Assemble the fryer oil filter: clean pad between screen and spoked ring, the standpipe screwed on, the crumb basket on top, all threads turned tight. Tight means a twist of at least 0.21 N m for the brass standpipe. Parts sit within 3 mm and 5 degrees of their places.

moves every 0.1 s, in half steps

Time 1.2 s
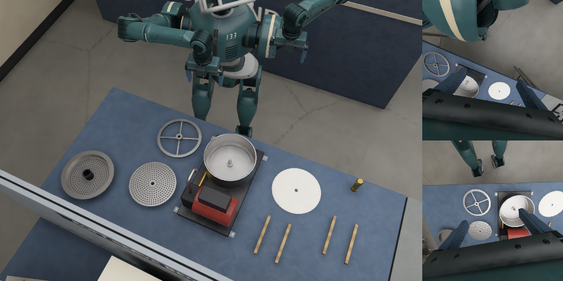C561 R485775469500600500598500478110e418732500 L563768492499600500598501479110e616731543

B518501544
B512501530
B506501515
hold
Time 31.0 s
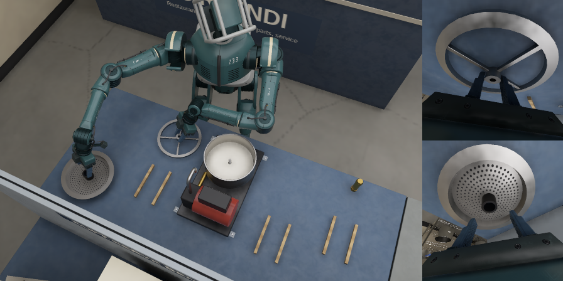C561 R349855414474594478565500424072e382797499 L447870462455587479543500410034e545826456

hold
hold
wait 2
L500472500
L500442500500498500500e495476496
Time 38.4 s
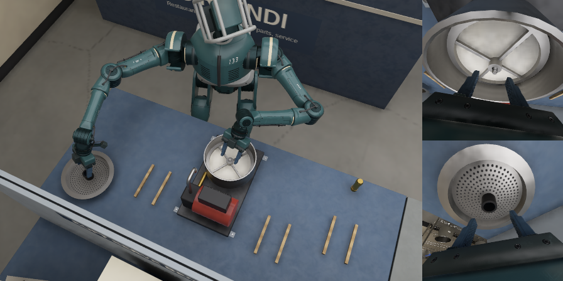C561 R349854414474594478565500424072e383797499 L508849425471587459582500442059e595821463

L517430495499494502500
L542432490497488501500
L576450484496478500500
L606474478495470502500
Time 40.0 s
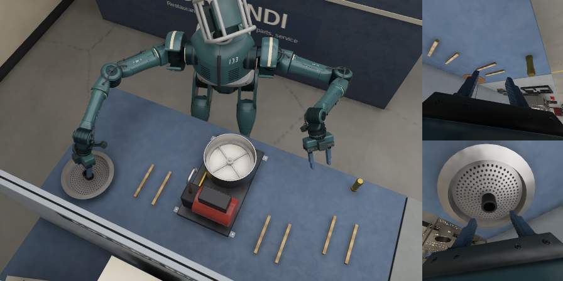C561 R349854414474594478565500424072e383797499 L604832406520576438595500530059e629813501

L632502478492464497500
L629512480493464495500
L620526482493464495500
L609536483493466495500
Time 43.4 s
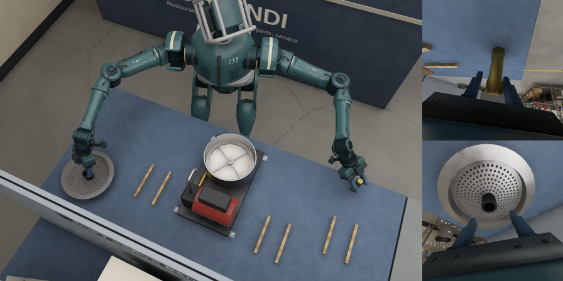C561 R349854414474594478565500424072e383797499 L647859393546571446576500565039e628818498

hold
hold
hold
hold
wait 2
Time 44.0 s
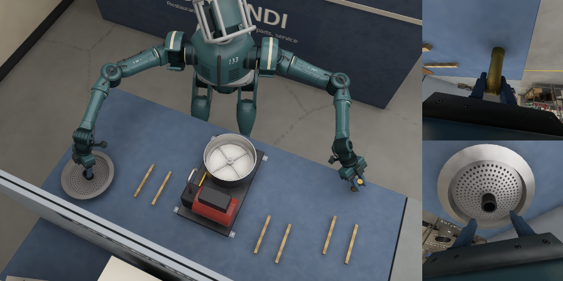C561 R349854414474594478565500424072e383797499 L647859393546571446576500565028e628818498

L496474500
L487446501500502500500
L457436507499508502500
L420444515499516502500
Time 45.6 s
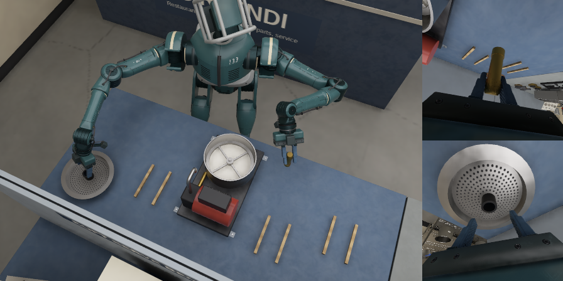C561 R349855414474594478565500424072e383798499 L565826408509571430599500512028e621813487

L378486525499524502500
L378494525499524502500
L378498525500526500500
L378498525500526500500
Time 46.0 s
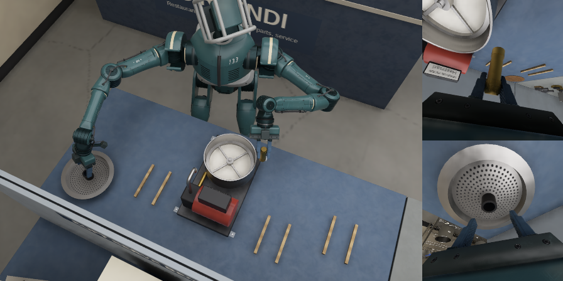C561 R349854414474594478565500424072e383798499 L542825413497571429600500496028e611812474

L378498525500524500500
L380502526500524500500
L386514526500526500500
L398526522501526503500
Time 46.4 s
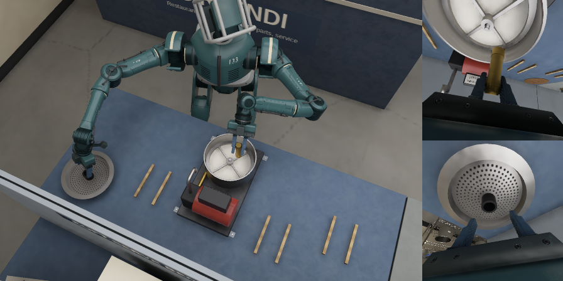C561 R349854414474594478565500424072e383798499 L514827419483571431597500475028e596812463

L432538516502522501500
L469542510500516500500
L490528505
hold
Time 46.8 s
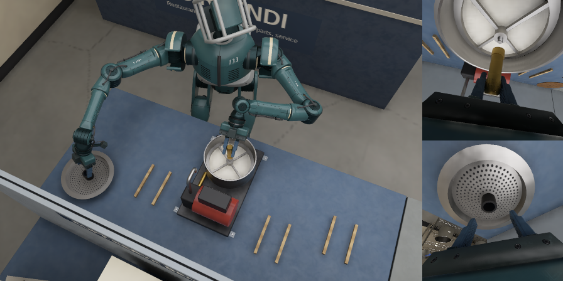C561 R349854414474594478565500424072e383798499 L507833420476571433594500467028e592816461

hold
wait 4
L503500499
hold
hold
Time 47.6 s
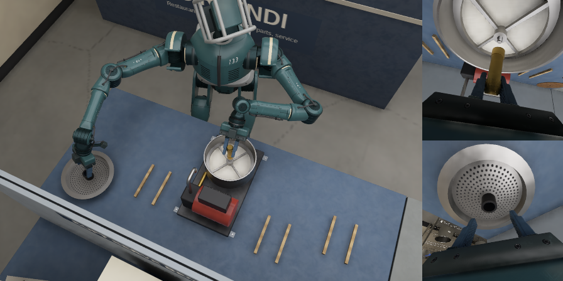C561 R349854414474594478565500424072e383798499 L507833420476571433594500467028e592816462

hold
L499510502
L499522502
L502526501
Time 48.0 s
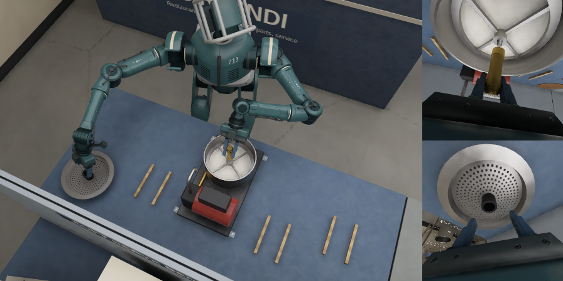C561 R349854414474594478565500424072e383798499 L507836420476571433594500467028e592817462

L502522501
L499516502
L499512502
L500510500
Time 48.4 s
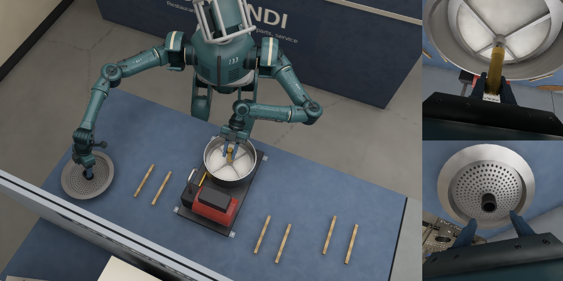C561 R349854414474594478565500424072e383798499 L507840420476571433594500467028e593819462

L500508500
L500506500
hold
hold
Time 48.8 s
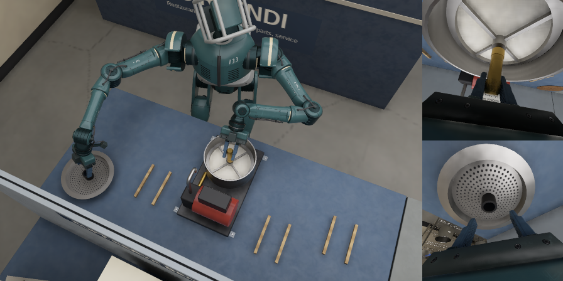C561 R349855414474594478565500424072e383798499 L507841420476570433594501467028e593820462

hold
hold
L499500502500502500517
hold
hold
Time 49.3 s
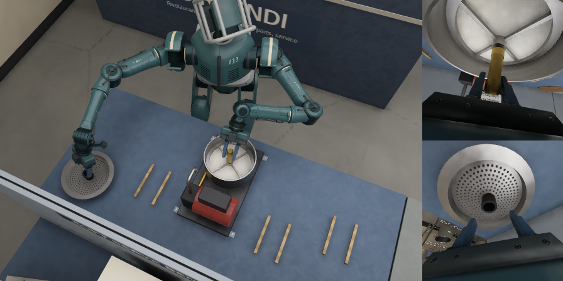C561 R349854414474594478565500424072e383798499 L507841420475570433594501466037e594820463

hold
hold
hold
L502500501503494499500
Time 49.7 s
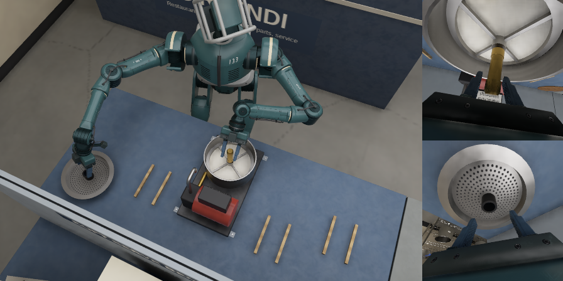C561 R349854414474594478565500424072e383798499 L507841420476571433594501466045e594820463

L506500500509466499500
L511500500516436497500
L514500503522414499500e409448464
Re502494501 L515500506525402503500e414412473
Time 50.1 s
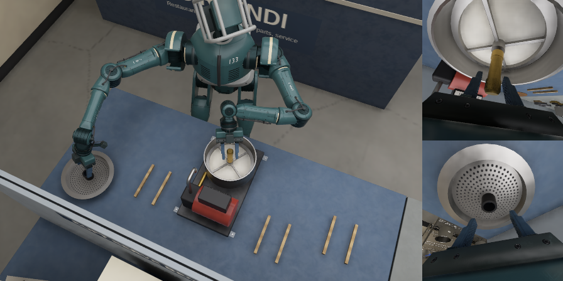C561 R349854414474594478565500424072e383797499 L509841421508579440599502516045e581815457

L516498508523398506500e423402484
L513500511522398510500e433410497
L510498512520400516500e447414506
L506498513516400519500e457424512
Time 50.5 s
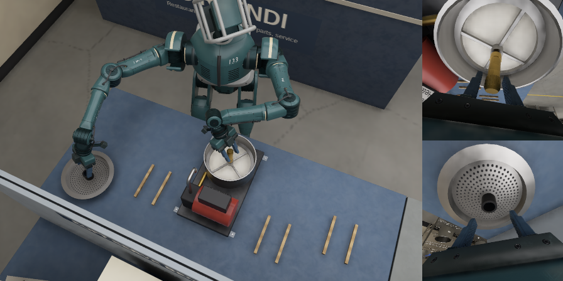C561 R349854414474594478565500424072e383797499 L512841423536589472561501579045e567795456

L502498511513400522500e467432515
L498500510507400526500e485458512
L497498509503398527500e507490505
L495500509498400527500e522506499
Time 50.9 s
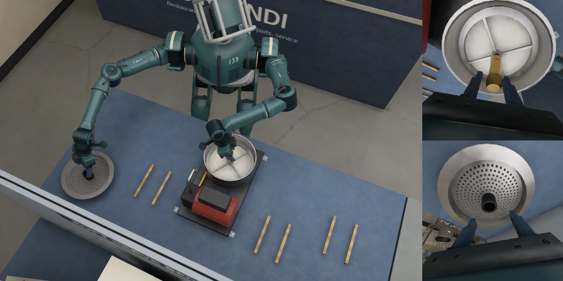C561 R349854414474594478565500424072e383797499 L511841426528596502490501599045e563786458

L493500506495400526500
L492498504489400524500
L493498502483400522500
L494496500482404519500
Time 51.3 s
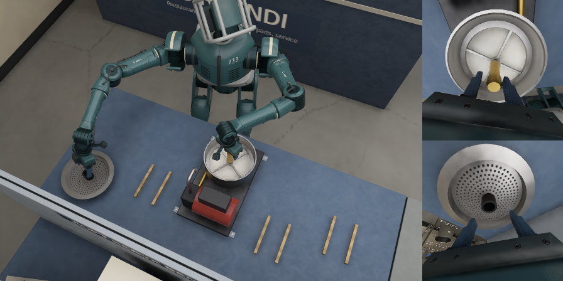C561 R349854414474594478565500424072e383797499 L509840426507600506425501566045e571787458

L496496499484420513500
L497498497486440508500
L499500497492466505500
L500500500
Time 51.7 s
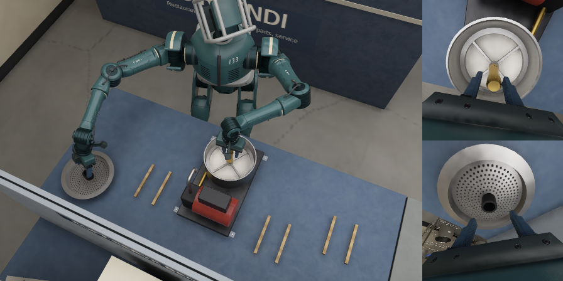C561 R349854414474594478565500424072e383797499 L509840426500600500406500534045e576785460

L500500500500498500500
hold
L500500500500500500466
L498500499
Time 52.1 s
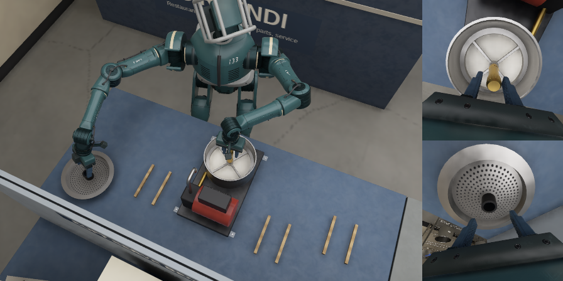C561 R349854414474594478565500424072e383797499 L509840426500600500406500534039e576785460

L496500500500508500500
L496500500501548498500
L500500500501592498500
L500500500501612498500
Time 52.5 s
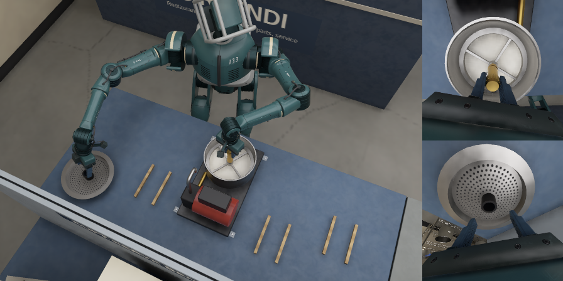C561 R349854414474594478565500424072e383797499 L508840426500600500430500572028e576787459

L500500500499614497500
L500502500499614497500
L500502500499616497500
L500502500499616497500
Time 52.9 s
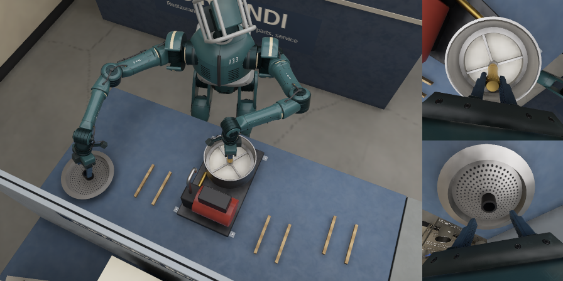C561 R349854414474594478565500424072e383797499 L508840426499600500508500600028e576791458

L500502500499616497500
L500500500499616497500
L500500500499616497500e499508497
L500500500499616497500
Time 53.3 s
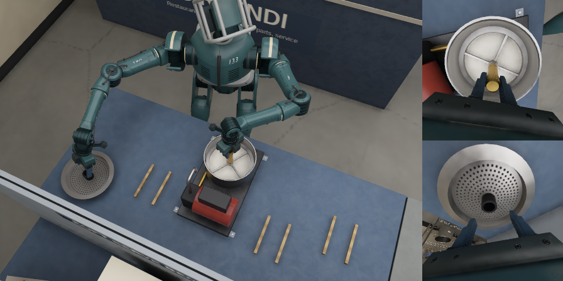C561 R349854414474594478565500424072e383797499 L508840426499600499581501559028e577793458

L499500502501616498500
L499500502501614498500
L499500502501614498500
L499500502501616498500e498504499
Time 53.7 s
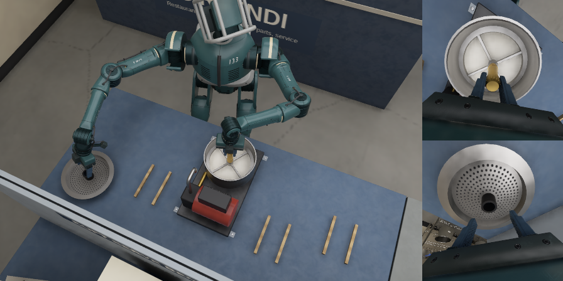C561 R349855414474594478565500424072e383797499 L508840426498600499598501478028e577796457

L499500502501616498500
L499500502500616496500
L500500500500608496500
L500500500499568497500
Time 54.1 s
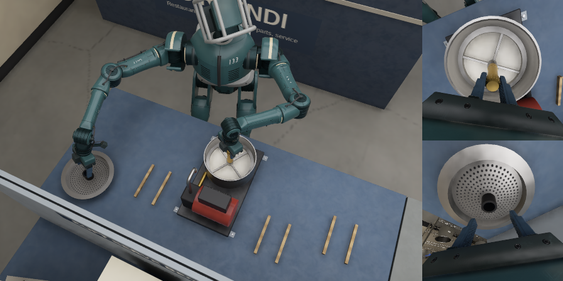C561 R349854414474594478565500424072e383797499 L508840426498600500553501415028e577798457

hold
L500500500499504497500
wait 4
L499502502
hold
hold
L500500500500500500500
hold
hold
hold
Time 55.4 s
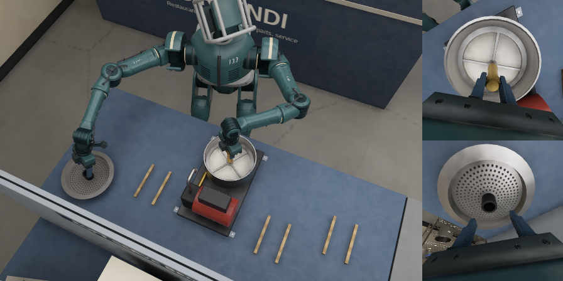C561 R349854414474594478565500424072e383797499 L508840426499600500549501413028e577798457

L499500502500454500510
L499502502500410500500
L499502502500392500500
L500500500500390500500
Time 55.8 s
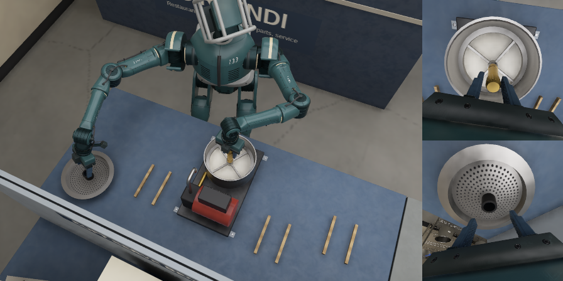C561 R349854414474594478565500424072e383797499 L508840426499600500591501458038e576797457

L500500500502390501500
L500500500502390501500e497488501
L500500500500390500500
L500498500500390500500
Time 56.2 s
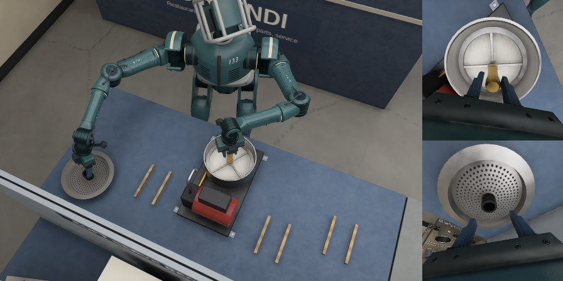C561 R349854414474594478565500424072e383797499 L508840426499600500593500537038e576795457

L500500500502390501500
L500500500500390500500e500486504
L500500500500390500500
L500500500499390502500
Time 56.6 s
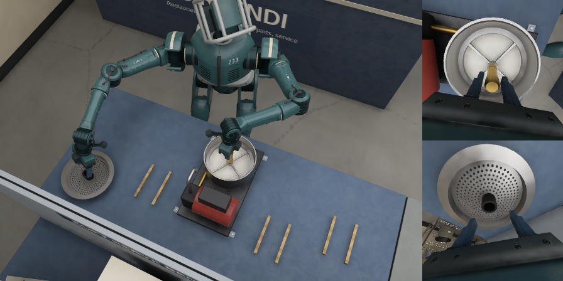C561 R349855414474594478565500424072e383797499 L508840426499600501536500593038e576793458

L500500500499390502500
L500500500502390501500e500484504
L500500500502390501500
L500500500500390500500
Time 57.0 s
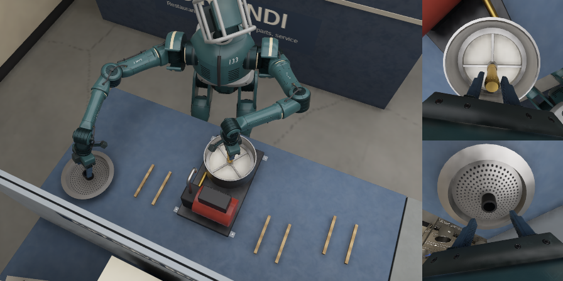C561 R349854414474594478565500424072e383797499 L508840426498600501457498590038e576790459

L500500500500390500500
L500500500500390500500
L500500500500390500500
L500500500500392500500e500480506
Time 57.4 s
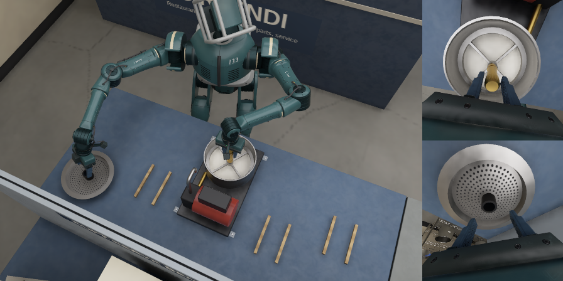C561 R349854414474594478565500424072e383797499 L508840426498600500405498530038e576788459

L500500500499392502500
L500500500500390500500
L501500498502390501500
L501500498502398501500
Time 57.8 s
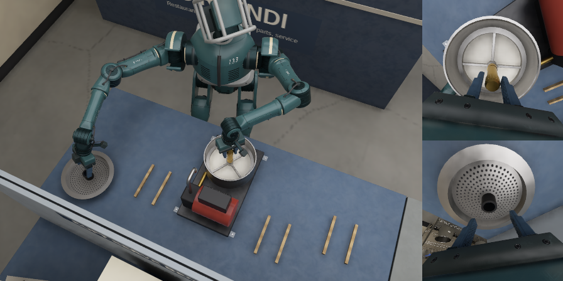C561 R349855414474594478565500424072e383797499 L508840426498600500412498452038e576784461

L500500500500434500500
hold
L500500500
hold
hold
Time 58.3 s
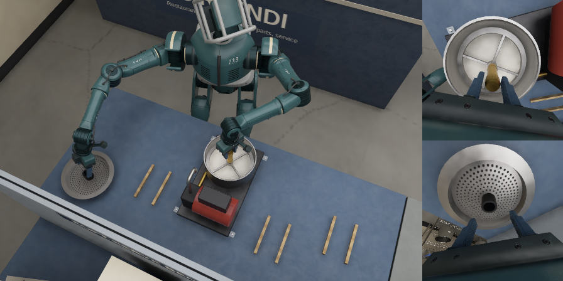C561 R349854414474594478565500424072e383797499 L508840426498600499423499436038e576783461

hold
L500500500500546500473e500500500
L500500500500590500500
L500500500498608499500
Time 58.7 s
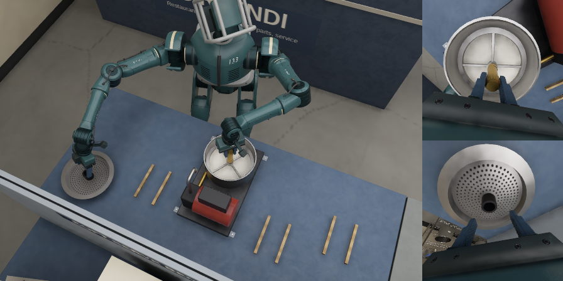C561 R349854414474594478565500424072e383797499 L508840426498600500404498473028e576784461

L500500500498610499500
L500500500498610499500
L498500499498610499500
L498500499499612497500
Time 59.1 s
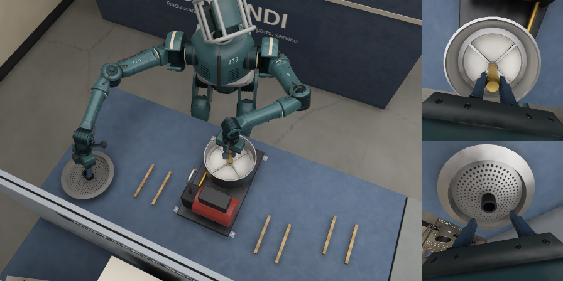C561 R349854414474594478565500424072e383797499 L508840426498600500415499552027e577788459

L498500499499610497500
L498500499499610497500
L497500501498610499500e501508498
L497500501498610499500
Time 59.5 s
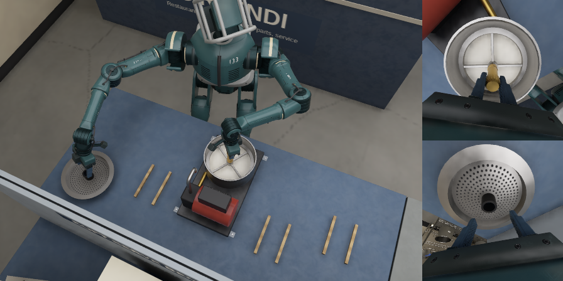C561 R349854414474594478565500424072e383797499 L508840426498600500480499598027e577791459

L497500501496612499500
L497500501496612499500
L497500501496610499500
L497500501496610499500
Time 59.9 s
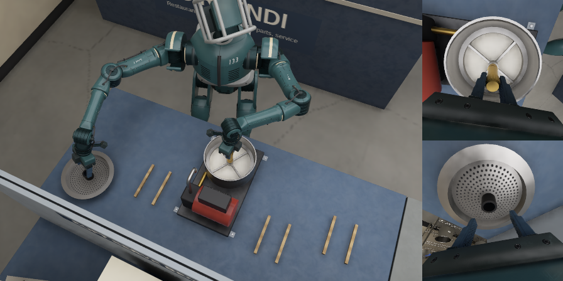C561 R349854414474594478565500424072e383797499 L508840426499600500558501582027e577793458

L497500501496612499500
L497500501498612499500e502502501
L497500501498610499500
L497500501498610499500
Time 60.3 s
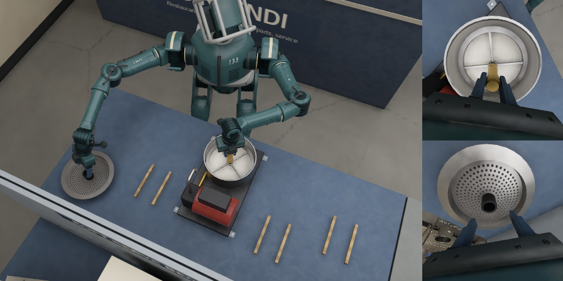C561 R349854414474594478565500424072e383797499 L508840426499600500599501514027e577795458

L497500501498612499500
L497500501498612499500
L497500501498610499500
L497500501498610499500
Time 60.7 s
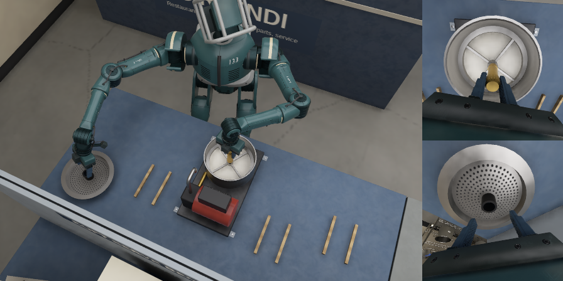C561 R349854414474594478565500424072e383797499 L508841426498600500577501437027e577797457

L497500501498602499500
L497500501498566499500
hold
hold
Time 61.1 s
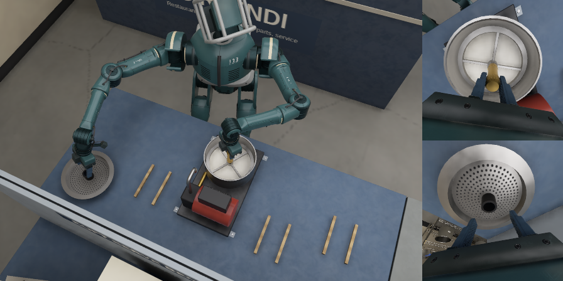C561 R349854414474594478565500424072e383797499 L508841426498600500547501412027e577799457

hold
L497500501498450499510
L499500502498402499500
L500500500500382500500
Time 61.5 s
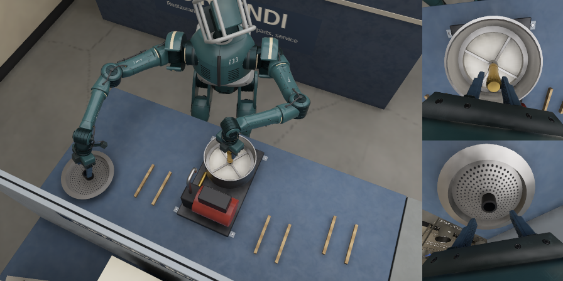C561 R349854414474594478565500424072e383797499 L508841426499600499574501433037e577798457

L501500498502380501500e497486501
L500500500502380501500
L499500502502380501500
L502500501502380501500
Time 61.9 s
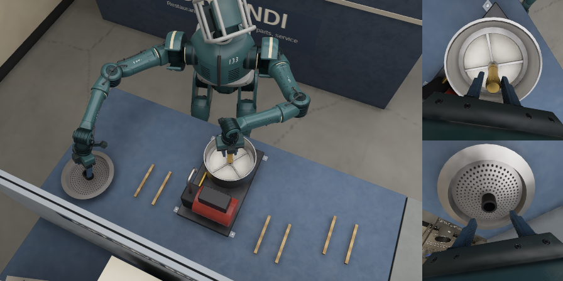C561 R349854414474594478565500424072e383797499 L508841426499600501596501527037e576796457

L501498498500380500500e502484505
L500500500500380500500
L499500502502380501500
L500500500502380501500
